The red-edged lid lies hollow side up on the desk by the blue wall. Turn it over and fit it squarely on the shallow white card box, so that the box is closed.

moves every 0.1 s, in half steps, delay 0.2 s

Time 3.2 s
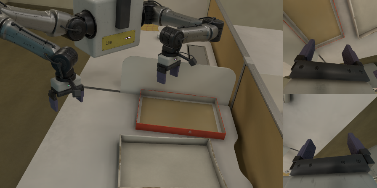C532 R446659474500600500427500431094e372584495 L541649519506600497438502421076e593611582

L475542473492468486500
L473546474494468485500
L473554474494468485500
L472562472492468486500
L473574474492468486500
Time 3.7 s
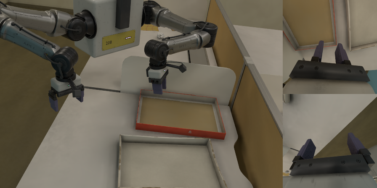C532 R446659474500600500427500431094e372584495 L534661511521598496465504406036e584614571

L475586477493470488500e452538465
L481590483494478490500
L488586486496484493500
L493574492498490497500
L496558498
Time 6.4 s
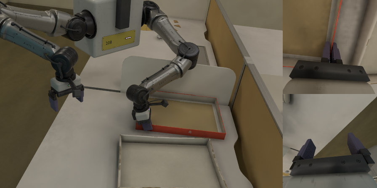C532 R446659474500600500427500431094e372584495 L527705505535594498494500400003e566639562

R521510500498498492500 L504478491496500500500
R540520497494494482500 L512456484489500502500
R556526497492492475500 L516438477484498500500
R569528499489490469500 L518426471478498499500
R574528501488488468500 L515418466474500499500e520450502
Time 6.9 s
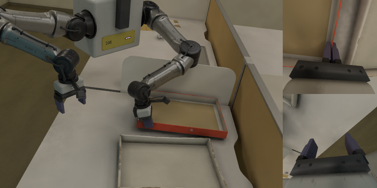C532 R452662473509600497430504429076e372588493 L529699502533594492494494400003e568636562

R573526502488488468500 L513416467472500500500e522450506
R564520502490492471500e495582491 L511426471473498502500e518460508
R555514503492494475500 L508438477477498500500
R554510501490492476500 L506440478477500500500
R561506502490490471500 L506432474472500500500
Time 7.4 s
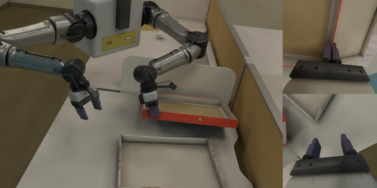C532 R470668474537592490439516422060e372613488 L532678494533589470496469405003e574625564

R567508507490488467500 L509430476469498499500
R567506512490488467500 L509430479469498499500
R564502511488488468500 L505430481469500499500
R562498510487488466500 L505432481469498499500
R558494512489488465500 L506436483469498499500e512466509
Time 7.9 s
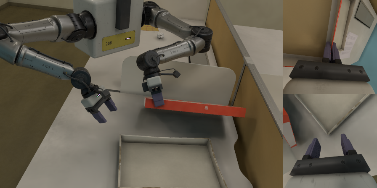C532 R486670476562577487453523415060e382602482 L534660488533578447496445417003e579619567

R555492514489490465500 L504438486468500500500e512472509
R553490516490490467500 L503440489468500500500
R549488518490488467500 L503444489470498501500
R548484519489488465500 L503444489470498501500
R544480521489488465500 L502446492468500500500
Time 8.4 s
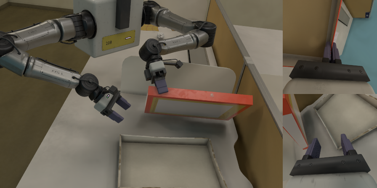C532 R501668479584553487469526409060e388610477 L535643484533559426498422437003e582613570

R543478526488486463500e556480477 L504450495468500500500e503580510
R539474528488486463500e559480478 L503454498469498499500e499598505
R531474526489488465500e558480480 L503458498469496502500e494568506
R524472521490490467500 L501458497468498500500e496546505
R521474520489490469500 L502466496472500500500e493546504
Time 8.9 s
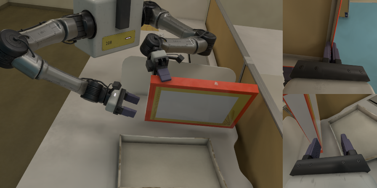C532 R512663485597523493487523404060e401606471 L536629482533535413499407462003e584625572

R513478518490492476500 L502472499478500499500e492538502
R507484512494494482500 L501480502484498500500e494526501
R503490505 Le496514500
Re506498499 L499498498497500499500
R500500500499500498500e502500499
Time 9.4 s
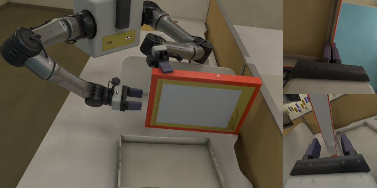C532 R516657489600500499499518402060e413602468 L536621482534516407500402483003e583635573

Re502502499 L500500500
Re500502500
Re497500499
Re497500499
Re509490499
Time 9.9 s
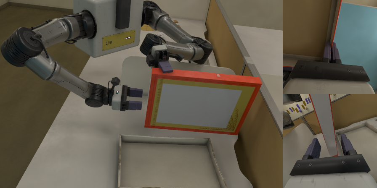C532 R516657490600500499499517402060e414602468 L536621482534516407500401483003e582636573

hold
R507498500500500500490
R522500501e534488494
R533500502e556480493
R535500500e553482495
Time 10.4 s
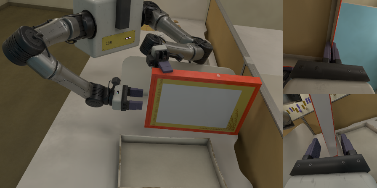C532 R517657490600500499499517402060e415600468 L536621482534516407500401483003e582636573

R525500499501500502500e538486498
R512500500
hold
hold
R500500500500500500460
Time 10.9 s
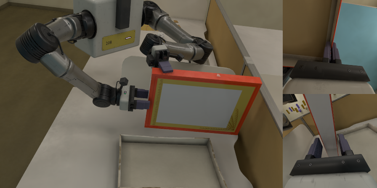C532 R523657490600500499499518402050e427596467 L536621482534516407500401483003e582636573

R500500500500500500460
R500500500500500500460
hold
R500500500500500500460
hold
hold
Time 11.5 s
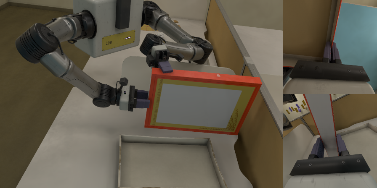C532 R523657490600500499499518402037e427597467 L536621482534516407500401483003e582636573

hold
hold
hold
L500500500500500500521
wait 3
R500498500499500498500
hold
R500498500 L500498507499500498517
L500494528e499530510
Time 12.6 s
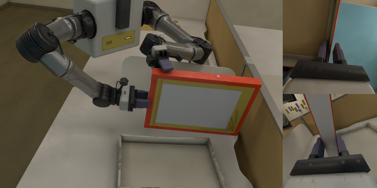C532 R523657490600501499499518402037e427596467 L536621482534516407500401483024e582636573

R499498498497500499500 L497488550e495554515
R493498492490498499500 L492480565e496544514
R499502503502500499500 L501500502
hold
hold
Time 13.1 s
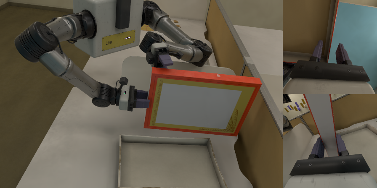C532 R522656489600501500500514401037e426596467 L536620485534515407499401484041e582640574

hold
hold
L499500503500500500500
Le507482500
Le510474501
Le510474501
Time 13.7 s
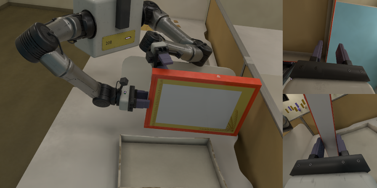C532 R523657490600502499499517402037e426596467 L535620486534515407499401484041e582640574

L502500499
hold
hold
hold
hold
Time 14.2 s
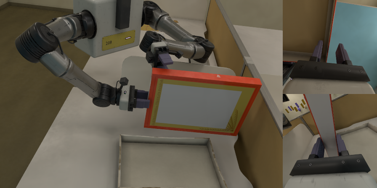C532 R523657490600502499499517402037e426596467 L535620486534515407499401484041e584635574

Le507474500
Le514448501
Le514436501
Le510448501
hold
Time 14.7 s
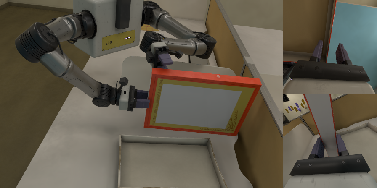C532 R523657490600502499499517402037e426596467 L535620486534515407499401484041e586630575

hold
hold
hold
L501488525505502485500e507500508
R499498498499500498500 L499474549511504471500e514506515
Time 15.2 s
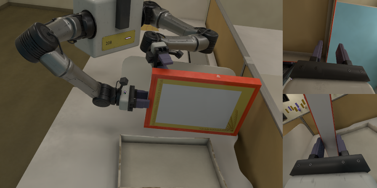C532 R523657490600502499499517402037e426596467 L535620486534515407499401484041e587623575

R496498493493500500500 L498464557512506465500e514508515
R490496487483498498500 L497456550512506465500e508498509
R483494480474496499500 L494448545512506465500e512468509
R479494473469496499500 L494442541512506465500
R479496468465496500500 L493448532511504468500
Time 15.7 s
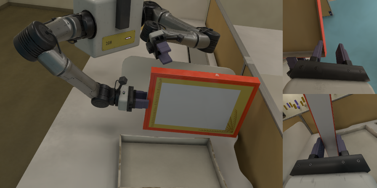C532 R521656488600501501500509400037e425595467 L535611498533515407472407475041e590624578

R477496469462496499500 L492454523508504474500
R477496469462496499500e482486506 L495474512504502486500
R476498467464498498500
R477502469465498500500 L500500500
R477504469463496501500
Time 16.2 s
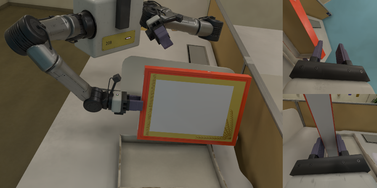C532 R515655480600503504505475403037e418592469 L533600505534515407452418470041e591610579

R477504469462496499500
R477506469462496499500
R477510472463496501500
R478510471463496501500
R478512471464496498500
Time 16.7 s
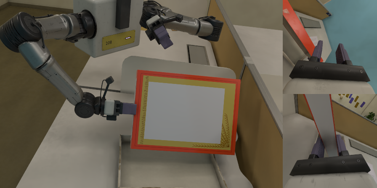C532 R509657471600506507509443418037e413590470 L533600505534515407452417470041e591610579

R478512471464496498500
R477516472463498501500
R478516474463498501500
R478518474465496500500
R479520475467496498500
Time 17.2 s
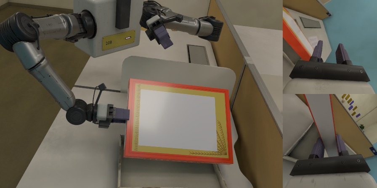C532 R503661464599509508512419443037e410591471 L533600505534515407452417470041e591610579

R483518480472496500500
R488514486478498499500
R493506492487500498500
hold
hold
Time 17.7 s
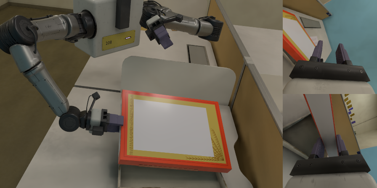C532 R498666458599512509514407467037e409593471 L533600505534515407452417470041e591610579

hold
L502498499
Re505496501 Le500498500
R500498500e502498503 L500498500e498500501
Re494504506 Le497506499
R502496499499498498500e489508509 Le497508499
Re488510511 Le497510499
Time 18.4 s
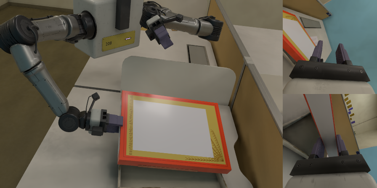C532 R498666458599512509514407467037e409593471 L533600505534515407452417470041e591610579

Re486512512 Le496512500
Re485512514 L500498500e495514499
R500498500501500497500e487512514 Le495516499
Re487514514 Le495516499
Re487514514 Le496514500
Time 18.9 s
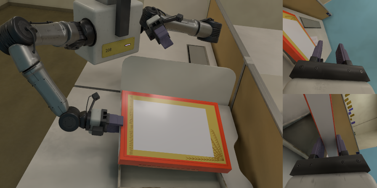C532 R498665458599512510515407468037e406595474 L533600505534515407452417470041e590614579

Re490512515 Le496514500
R500500500e492512514 Le496514500
Re493512511 L500500500e496512500
Re493510508 Le496510500
L500502500
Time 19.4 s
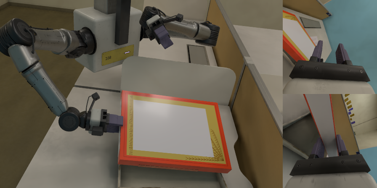C532 R498665458599512509514407467037e404598478 L533600505534515407452418470041e589618579

R500502500e496506505 Le498504501
Re497504502
R500500500
hold
hold
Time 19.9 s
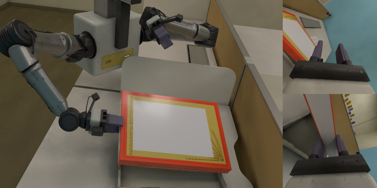C532 R498666458599512510515407467037e404600480 L533600505534515407452417470041e588619579

hold
R503510485493500500500
R504520467486500499500
R506528455480500498500
R507534452476502498500
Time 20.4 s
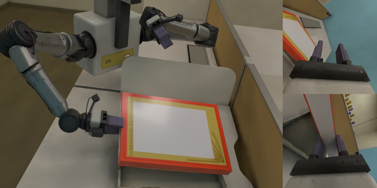C532 R499667456599513509515405471037e404600479 L533600505534515407452417470041e588619580

R506538462477502500500
R504536475481500499500 L500500500
R503532489488500500500
R502528499493500500500
R500526507
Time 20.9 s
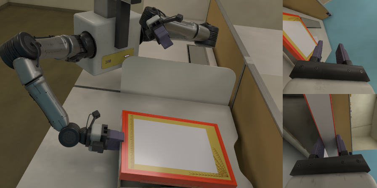C532 R500676446599514507515402490037e409608474 L533600505534515407452417470041e588619580

R497524515
R497524515496500498500
R498526508492500498500
R495530503490500499500
R491526501490500499500
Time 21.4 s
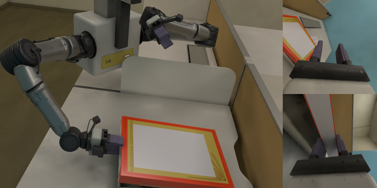C532 R500683449599514506514401494037e410613472 L533600505534515407452417470041e588619579

R488520500494500497500
R488514500
R490508499498500497500
R490506499
R493510500500500496500
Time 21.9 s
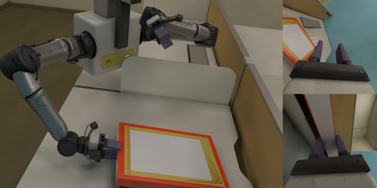C532 R498689449599514505514401500037e409618471 L533600505534515407452417470041e588619580

R497514499
R500514500501500495500
R503510501
R502506499
R500502500
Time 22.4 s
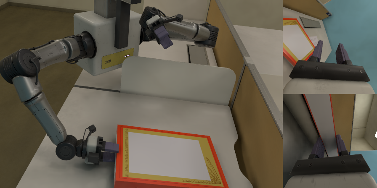C532 R496692449599510505510401500037e409621470 L533600505534515407452417470041e588619580

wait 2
R500500500500500500540
R500500500500500500540
R500500500500500500540
R500500500500500500540
R500500500500500500540
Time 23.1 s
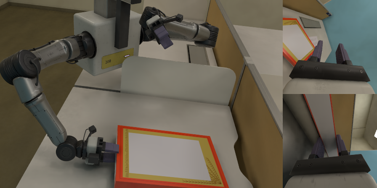C532 R497693449599510505510401500037e409622470 L533600505534515407452417470041e588619580

R500500500500500500540
R500500500500500500538
hold
hold
hold
